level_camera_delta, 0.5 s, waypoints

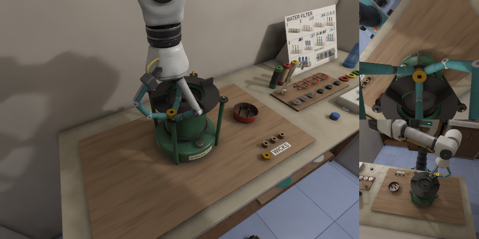R -31 317 322, 0 100 1, -68 0 73, 20, tips 0 -16 166, 15 9 166, -14 9 167. Camera 1322, -3 69 72, 100 5 0

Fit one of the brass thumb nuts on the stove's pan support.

R500504500500523500485t500510495i485491491m515491490
